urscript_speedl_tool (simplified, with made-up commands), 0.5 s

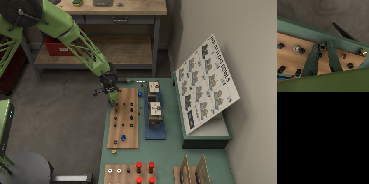R -143 979 776, 0 100 0, -54 0 84, 22. Base. Camera 1866, 1 75 67, 100 -1 0

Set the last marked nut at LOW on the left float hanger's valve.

speedl(in_tool([-0.001, -0.001, -0.014, 0.00, 0.00, -0.01]), a=5)
rq_move(232)
set_base([0.000, 0.000, 0.000])
